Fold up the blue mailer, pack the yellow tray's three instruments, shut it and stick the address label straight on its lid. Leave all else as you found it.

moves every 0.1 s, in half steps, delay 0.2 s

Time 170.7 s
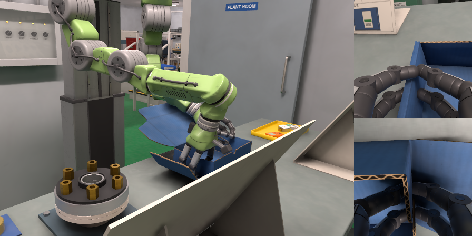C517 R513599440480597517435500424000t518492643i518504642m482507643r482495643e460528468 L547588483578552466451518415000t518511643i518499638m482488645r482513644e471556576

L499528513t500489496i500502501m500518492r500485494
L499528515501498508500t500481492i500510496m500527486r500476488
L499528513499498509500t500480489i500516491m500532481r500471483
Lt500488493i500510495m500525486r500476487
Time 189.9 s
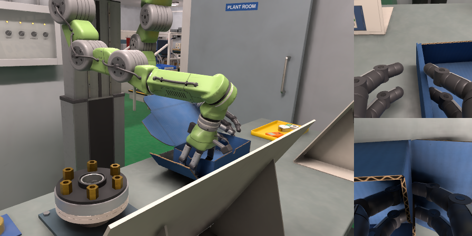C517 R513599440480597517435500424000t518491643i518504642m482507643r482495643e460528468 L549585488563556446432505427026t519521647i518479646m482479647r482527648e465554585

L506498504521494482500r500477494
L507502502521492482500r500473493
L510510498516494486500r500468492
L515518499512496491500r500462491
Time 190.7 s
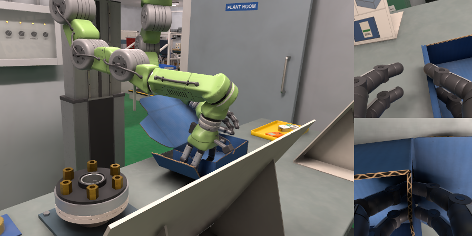C517 R514598439480597516435500424000t519492643i518504642m482507643r482494643e461527468 L548584489574554459439528426025t519521647i518480646m482479647r482539648e468554583

Lr500448483
L517516504r500448482
L517516504r500448481
L518514504504502499500
L518514504496510506500r500448480
L519510506492514512500r500450480
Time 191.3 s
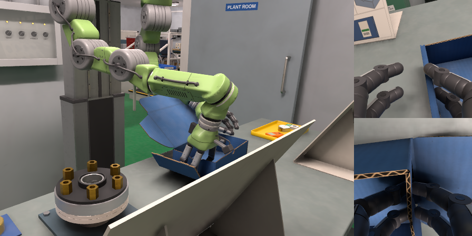C517 R513598439481597516435500424000t519491643i518504642m482507643r482494643e461527468 L547584488573554458438527426025t519521647i518480646m482479647r482536648e468554583

L518504508488516515500
L514500510490514512500
L511496511495508504500
hold
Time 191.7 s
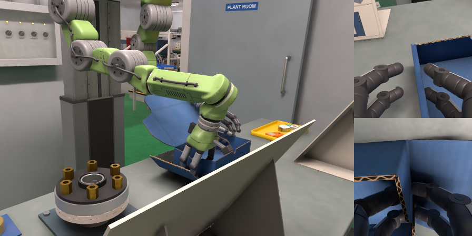C517 R513599440481596518435501424000t518491643i518503642m482506643r482494643e460528468 L549585487562557447429513431025t519521647i518480646m482479647r482521647e466553584

hold
Lr500467482
hold
hold
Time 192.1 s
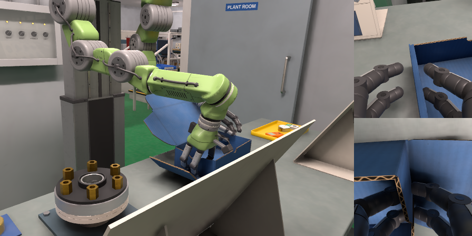C517 R513599441481596518435501424000t518491643i518503642m482506643r482493643e460528469 L549585487560557444427510432025t519521647i518480646m482479647r482519646e465553584

L505496507508500504500
L507496506514498510500r500468483
L508494504518496513500
L507494502518496513500r500469483
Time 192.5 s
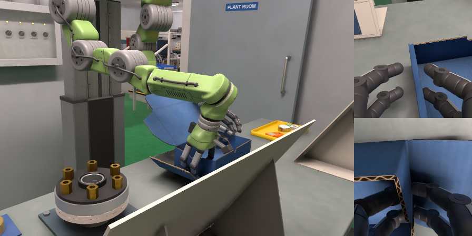C517 R513599441481596518435501424000t518491644i518503642m482506643r482493643e460528469 L549585487559560446427510432025t519521647i518480646m482479647r482519646e466553583

L507494502518496513500
L507494502518496513500r500470484
L507494502518496513500
L507494502518496513500r500471485
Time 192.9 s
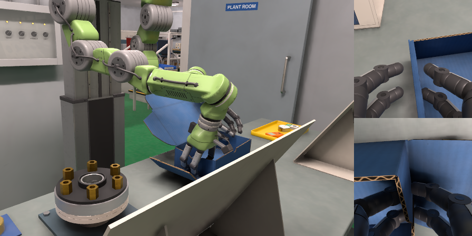C517 R513599441481596518435501424000t518491644i518503642m482506643r482493643e460528469 L550585487554571454428510431025t519521647i518480646m482479647r482518646e470551578

L507494502518496513500r500472485
L507494502517496511500r500473486
Lr500474486
Lr500475487
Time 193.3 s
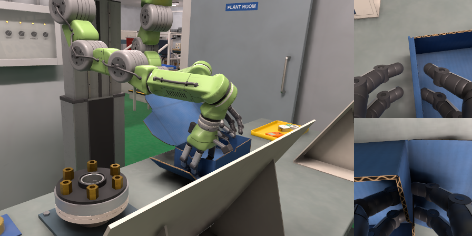C517 R513599441481596518435502424000t518491644i518503642m482506643r482493643e460528469 L550585486548580464430510430025t519521647i518480646m482479647r482517645e475549571

hold
Lr500476488
Lr500477489
hold
Lr500478490
L503496507498494494500
L501498508493486488500r500479490
L499500509490480485500r500479491
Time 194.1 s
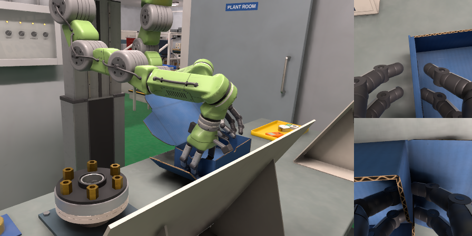C517 R513599441481596518435502424000t518491643i518503642m482506643r482493643e460528469 L550585486547582466430511429025t519521647i518480646m482479647r482517645e477548569

L499500509488478485500r500480491
L499498509487476488500r500481491
L499500509488476492500r500481492
L499500509489474493500r500482492
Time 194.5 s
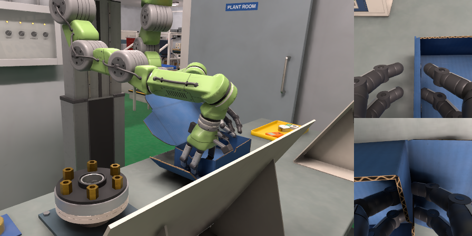C517 R513599441481596518435501424000t518491643i518503642m482506643r482493643e460528469 L549585487557575467440511420025t519521647i518480646m482479647r482517646e474550572

L499500509489472493500
L499500509490470495500r500483493
L498500507489470498500r500484493
L498498507489472498500
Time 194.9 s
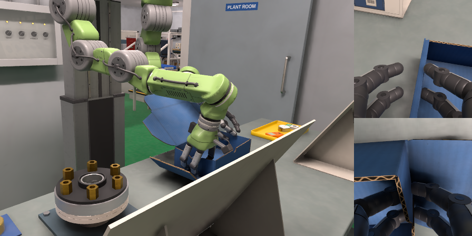C517 R513599441481596518435501424000t518491644i518503642m482506643r482493643e460528469 L549585488566569472457505410025t519521647i518480646m482479647r482517646e473552573

L498500507491474499500t500499500r500485494
L500500506496484500500
Lt500498500r500486495
Lr500487495
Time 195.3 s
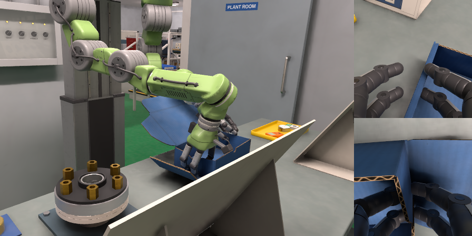C517 R513599441481596518435501424000t518491644i518503642m482506643r482493643e460528469 L548585489572567480475498403026t519522647i518480646m482479647r482517645e473553572

Lt500497499
Lr500488495
Lt500496499r500489496
hold
L503504503r500490496
L504510505r500490497
L504512505r500491497
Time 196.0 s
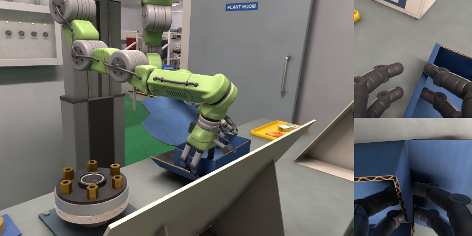C517 R513599441481596518435501424000t518491644i518503642m482506643r482493643e460528469 L548585489572567481477497403025t519521647i518480646m482479647r482517646e474553571

L505516507502498499500
L505522507t499497499r500492497
L505526509r500493498
L505532509r500494498
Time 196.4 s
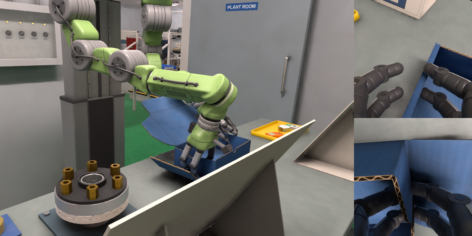C517 R513599441481597518435501424000t518490644i518503642m482506643r482493643e460528469 L548586489573566480477496403025t519521647i518480646m482479647r482517645e473553572

L506536511r500495499
L506536511
L507538512r500497500
Lt498500501i500501500m500502500r500497500
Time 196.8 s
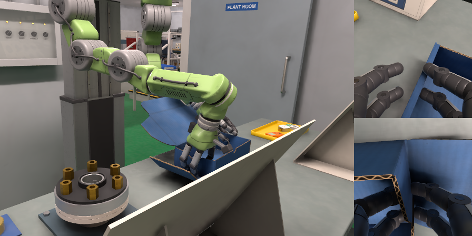C517 R513599441481597518435501424000t518490644i518503642m482506643r482493643e460528468 L548587489574564479477495403025t520520646i518480646m482479647r482517645e473554572

Lt498497500i500506498m500507498r500495499
L508536510t498496499i500508497m500509497r500493498
Li500507498
Lr500494498
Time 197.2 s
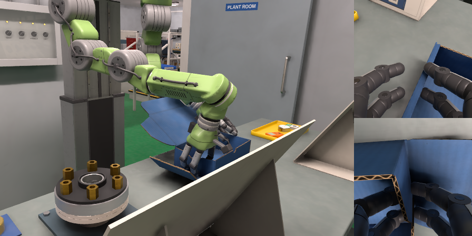C517 R513599441481597518435501424000t518490644i518503642m482506643r482493643e460528468 L548587489574564478476494403022t520521646i518483645m482483646r482517646e473554573

hold
hold
L507540512
L507544512i500499500r500495499
L509550514
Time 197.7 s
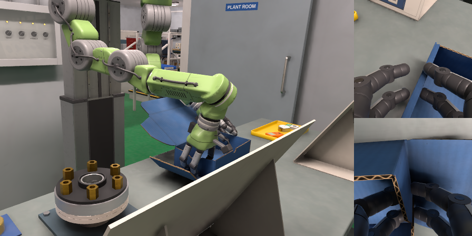C517 R513599441481597518435501424000t518490644i518503642m482506643r482493643e460528468 L548587489574564478476495403016t520520645i518488644m482488644r482517645e473554573

L510554515
L510558515r500495499
L511560517
L511562517i500501500
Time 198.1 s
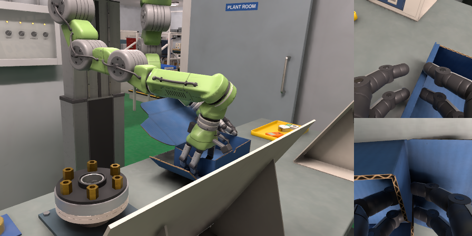C517 R513599441481597518435501424000t518490644i518503642m482505643r482493643e460528468 L548587489575563477476494403017t521520644i518487644m482488644r482517645e473554573

hold
hold
hold
hold
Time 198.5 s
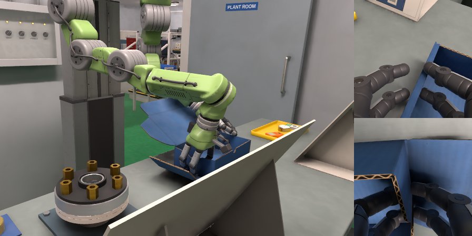C517 R513599441481597518435501424000t518490644i518503642m482505643r482493643e460528468 L548588489575562476476493403017t521520644i518488644m482488644r482516645e472554574

L510548515
L509536512
L508522510
L507510506
L506500504
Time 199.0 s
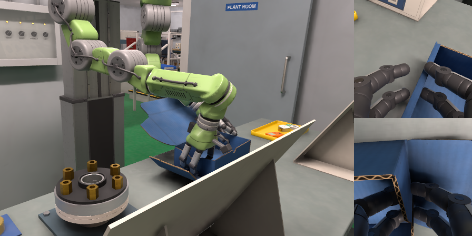C517 R513599441481597518435501424000t518490644i518503642m482505643r482493643e460528468 L548587489574563478476494403017t521521645i518488644m482488644r482518646e473554574

L503490501
L502488499510496498500
L499488498514494493500t500495499
L499496498515494490500t500502502i500492503m500491503r500501501
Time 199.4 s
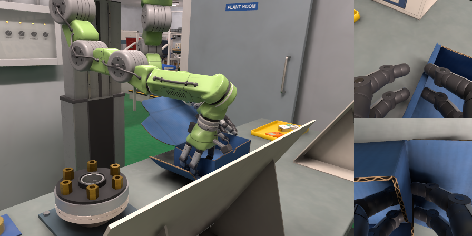C517 R513599441481596518435501424000t518490644i518503642m482506643r482493643e460528469 L548586490573566481477497403016t518520646i518488644m482488644r482519646e473553572

L501500497513494489500t500503502r500501500
L502506499508496493500i500493502
Lr500498499
L502504499502500499500r500496499
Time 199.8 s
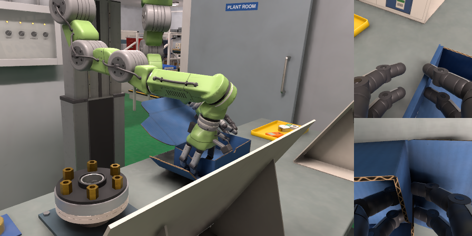C517 R513599441481596518435501424000t518490644i518503642m482506643r482493643e460528469 L548585490578562489481507402022t518520647i518482646m482481646r482523647e474553569

hold
R499502498500500500500 L499500498500500500500r500495499
hold
Lr500494499
hold
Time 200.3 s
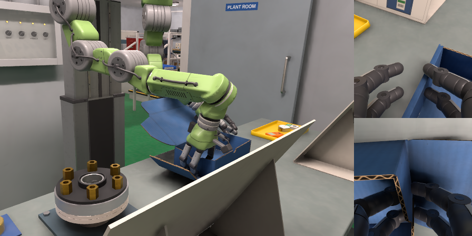C517 R513598441481597518435501424000t518491644i518503642m482506643r482493643e460528469 L548585489578562490481507402024t518520647i518480647m482480647r482523647e474553568

L499502503r500495499
hold
R494508500501500502500 L501512504r500494499
R491512499500500504500 L503524507501500497500
R489518498 L503524507
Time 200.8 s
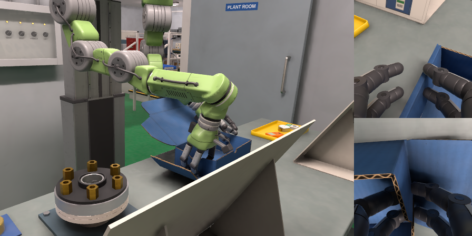C517 R513598440481597518435501424000t518491644i518503642m482506643r482493643e460528469 L548585489578562490481507402024t518520647i518480647m482480647r482522647e474553568

R487524499 L503522509
R486524497
hold
R487524499
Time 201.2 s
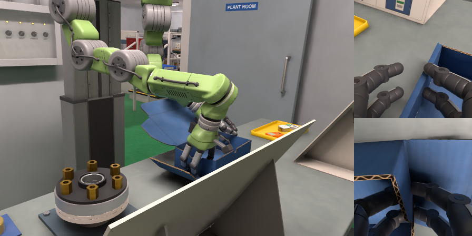C517 R513598440480597517435500424000t518490644i518503642m482506643r482493643e460528469 L548586489579560488481506402026t519521647i518480647m482480647r482521647e474553569

hold
hold
L507518506506504500500t498498500r500494499
L509516507510512498500
L510514509512518498500t498498500r500494498
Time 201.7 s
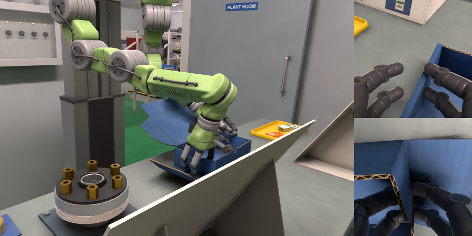C517 R513598440481597517435501424000t518490644i518503642m482505643r482493643e460528468 L548586489579560488481506402026t519522647i518480647m482480647r482521647e474553569

L510514509513522495500
L510512509513522495500r500492498
L510512509513522495500t498499500
L510512509511518496500r500489498
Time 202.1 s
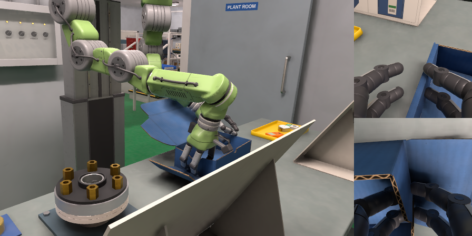C517 R513598440481597517435501424000t518490644i518503642m482505643r482493643e460528468 L549586489579558481469511406024t519520647i518480647m482480647r482523647e473554573

L510510509509514497500t498500500r500487498
L507512508507508497500r500486498
L507512508r500484497
Lr500482497
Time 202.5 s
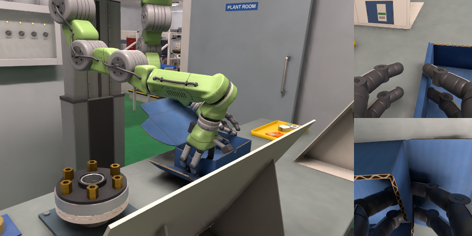C517 R513598440481597517435501424000t518490644i518503642m482505643r482493643e460528468 L550585490578557473457516411024t518519647i518480647m482480647r482527647e471554577

Lt499501500r500481496
Lr500480496
Lr500478495
Lr500478495
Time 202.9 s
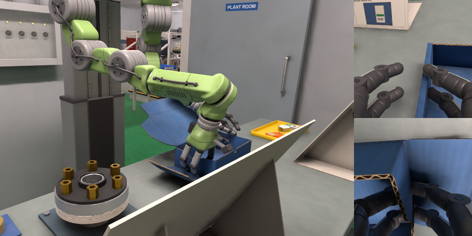C517 R513598440481597517435501424000t518490644i518503642m482505643r482493643e460528469 L550585490577557472455517412024t518520646i518480647m482480647r482527647e471553578

Lr500476495
L507516506r500475494
L507524508t499501501
L510528509t499502501r500474493
R487524499 L511534511r500474492
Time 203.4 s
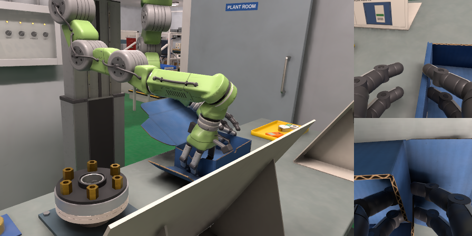C517 R513598440481597518435501424000t518490644i518503642m482505643r482493643e460528469 L549585490577557472455517412024t518519646i518480647m482480647r482526648e471554578

L511540513t499504502r500474492
R487524499500500506500 L512544515t499505502r500474492
L512550515t499506502r500475492
L514552516t498507503r500475492
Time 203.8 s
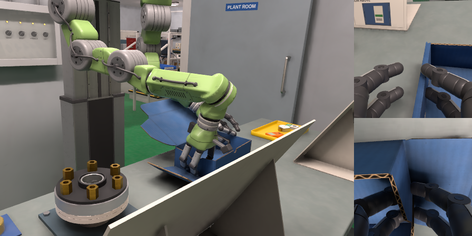C517 R513598440481597517435501424000t518490644i518503642m482505643r482493643e460528468 L549586489578555470455516412021t519517645i518480647m482480647r482523647e471554578

L516532513t499500500r500474491
Lt500499500
Lt500498499r500474491
Lt500497499
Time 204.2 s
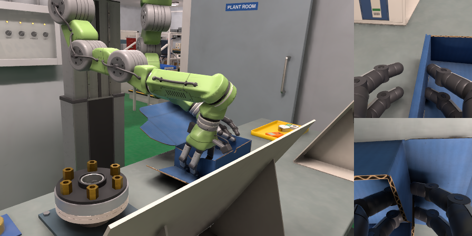C517 R513598440481597518435501424000t518490644i518502642m482505643r482493643e460528469 L549590489577557471455516412029t517525648i518480647m482480647r482522647e471555578

Lt501496499
Lt501496499r500474491
Lt501495499r500473491
L511520511506502500500
L511512502505506502500t500495499
L511504494502508506500t500495499
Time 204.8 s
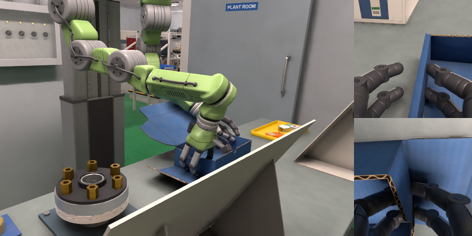C517 R513598440481597518435501424000t518490644i518502642m482505643r482493643e460528469 L549590489576558471455516412028t518523647i518480647m482480647r482522647e471555577

L509496490500510506500i500501500m500501500r500480494
L513492484500510504500t500496499i500505499m500505499r500492498
L519490478499510503500t500497499i500506498m500506498r500496499
R489524498 L524494474498510501500t500499500i500504499m500504499r500499500
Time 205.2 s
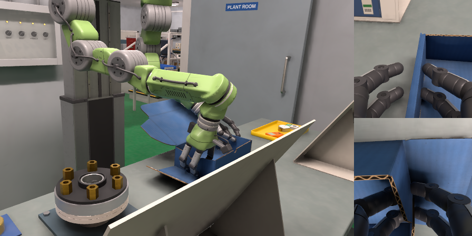C517 R513599440481597517435501424000t518490644i518503642m482506643r482493643e460528469 L550590487571562467449513415023t518518647i518480647m482480647r482516646e471554577

L528496472496508500500t500501500i500501500m500501500r500501500
L524502474496506500500t500503501i500496501m500496501r500504501
L521504477496506500500r500504501
L512508487i500497501m500497501r500503501
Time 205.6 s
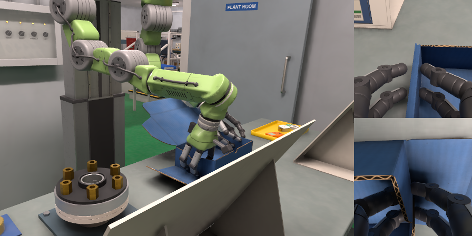C517 R513599440480596517435500424000t518490644i518503642m482506643r482493643e460528468 L554589483568562461444510418016t518517646i518485646m482485646r482516646e473554573

L504504494
hold
R499502498500500500500
Lr500499499
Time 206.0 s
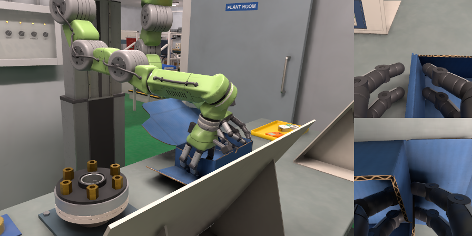C517 R513599440480596517435500424000t518490644i518503642m482506643r482493643e460528468 L557590480567561458442509419022t518519647i518481647m482481647r482521647e474554571

Lr500498499
R496502500
hold
R494504502 Lr500497500
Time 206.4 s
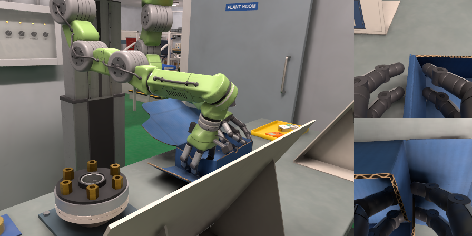C517 R513598440481597517435501424000t518490644i518503642m482506643r482493643e460528469 L557590479567561458442509419022t518519647i518481647m482481647r482521647e474554571

R490512502501500502500 L499502503
R484522504501500504500 L498504501r500496499
R484524504
R484524504 Lr500496499
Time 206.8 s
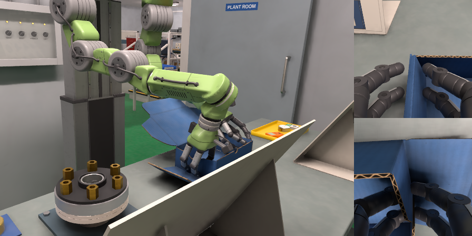C517 R513598440481597517435501424000t518490644i518503642m482506643r482493643e460528469 L557590479567561458442509419022t518519647i518481647m482481647r482521647e474554571

L497502499r500496499
hold
hold
L502508499502508506500i500501500m500501500r500496499
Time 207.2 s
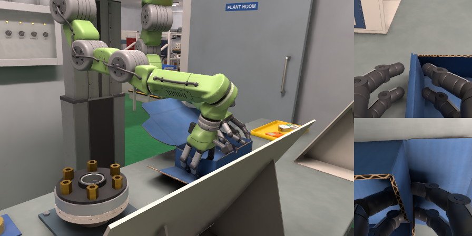C517 R513599440481597517435501424000t518490644i518503642m482506643r482493643e460528468 L557590479567561458442509419022t518519647i518481647m482481647r482520647e474554571

L504512499504516511500t500497500i500503500m500503500r500498500
L501508497503514509500t500496498i500505498m500505498r500495498
L499502498t500492497i500511496m500511496r500489496
Lt500490496i500514494m500514494r500484494
